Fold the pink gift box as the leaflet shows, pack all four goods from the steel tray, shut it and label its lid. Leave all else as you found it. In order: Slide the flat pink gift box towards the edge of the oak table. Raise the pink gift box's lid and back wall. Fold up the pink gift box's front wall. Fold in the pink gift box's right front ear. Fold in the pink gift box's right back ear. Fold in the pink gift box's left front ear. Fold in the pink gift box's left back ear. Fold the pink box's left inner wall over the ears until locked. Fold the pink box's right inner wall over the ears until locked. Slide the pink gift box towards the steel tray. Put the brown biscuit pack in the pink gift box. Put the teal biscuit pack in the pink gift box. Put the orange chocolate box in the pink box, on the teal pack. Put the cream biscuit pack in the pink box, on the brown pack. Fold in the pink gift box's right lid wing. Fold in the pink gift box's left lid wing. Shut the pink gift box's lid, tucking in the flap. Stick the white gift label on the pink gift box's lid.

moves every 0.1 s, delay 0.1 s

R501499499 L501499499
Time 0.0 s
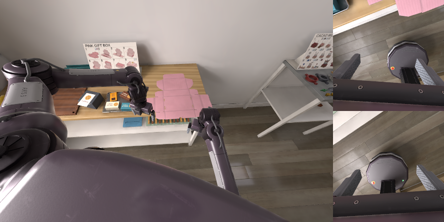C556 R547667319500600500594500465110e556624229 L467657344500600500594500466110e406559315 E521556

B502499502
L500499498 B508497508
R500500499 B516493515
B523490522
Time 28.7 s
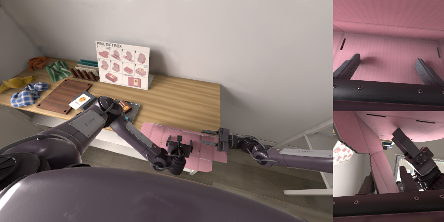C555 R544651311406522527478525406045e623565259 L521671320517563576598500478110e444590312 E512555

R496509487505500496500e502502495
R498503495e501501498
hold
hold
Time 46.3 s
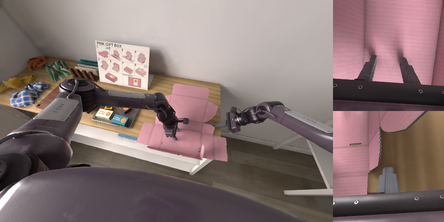C555 R572668337437576512519500598000e618572262 L516672325530595494479500402046e428574316 E512555

R483496477
R483491470
R477492471503501497500
R471494478507502494500
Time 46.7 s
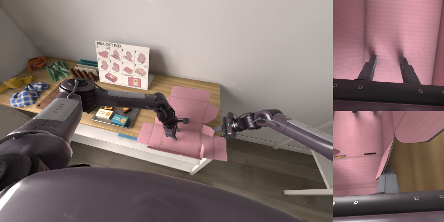C555 R565665328436575515521499598000e624571252 L515672326530595494479500402046e428574317 E512555

R465496486510503491500
R466497496511505490500
R467501505507503493500
R469505513503501497500e489510521
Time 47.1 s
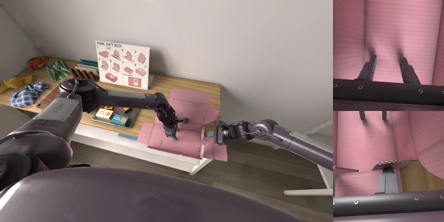C555 R552664323447580529525482595000e625573249 L516672326530595494478500402046e428574317 E512555

R476508519e486510525
R483510519e486511522
R491507511e491507513
hold
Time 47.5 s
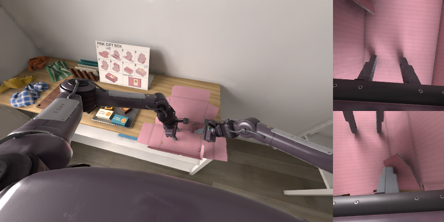C555 R542668330448580530525481595000e620577257 L516672325530595494478500402046e429574316 E512555

hold
hold
hold
R509492490
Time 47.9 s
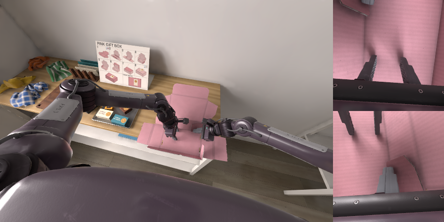C555 R542668331448580530525480595000e620577257 L516672326530595494479500402046e428574317 E512555

R519485482
R528485483
R532488487499500500515
R526483485496500497500
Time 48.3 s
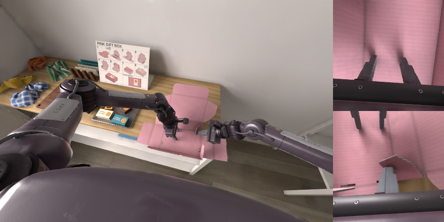C555 R552662324448580530525480595000e626571247 L516672326530595494478500402046e428574317 E512555

R515477479492499493531
R503473476489498490500
R494473477488498489535 L497505496500500500497
R478483488490498491500e492494530 L494488493499500499500
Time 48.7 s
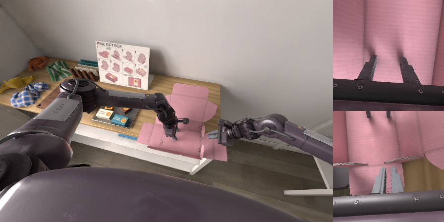C555 R557652315457588519522489597024e628565246 L515672326530595494478500402046e428574317 E512555

R462494501493499493512 L490467490499500499495
R453499507494499494500 L490452492500499498500
R453503507495499494500 L488453490500498498493
R463513505497500495500 L483464485502498495500
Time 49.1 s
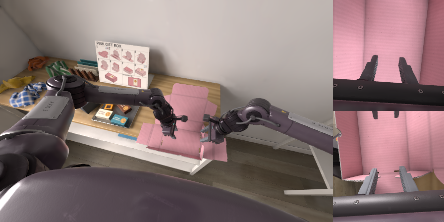C555 R541650315466594509520498598043e618567265 L512657321532594493479500402034e418567314 E512555

R475523503498500497500 L477476479505499493491
R487532501 L471488474507499491500
R495537500500500500503 L467497471508498489490
R499535499 L464500469509498489500
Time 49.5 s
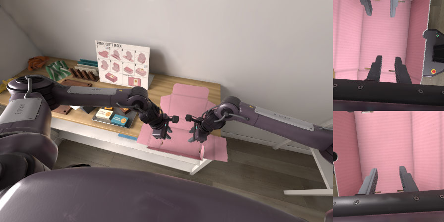C555 R532661317470595506520500598043e611574272 L501648312543590502482511402018e397565301 E512555

R499528499 L464500469509498489493
R500521499e494507503 L465501470509498489500
R500515499 L467503472509498489495
R501509500 L475514480507499492500
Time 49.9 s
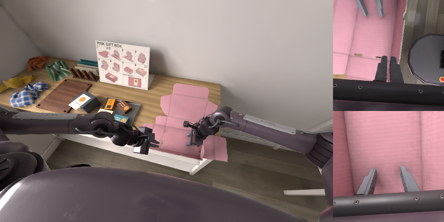C555 R532672317470595506519500598046e609577273 L486649299557581515488526404000e377559273 E512555

L483529491504499495500
L491541500
L496543502e511520520
L499527501
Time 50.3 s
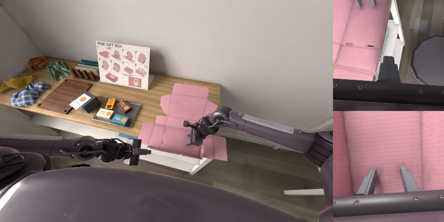C555 R532672318470595506519500598046e609577274 L479663296561576520492532406000e379563276 E512555

L500509501
L500501499
hold
hold
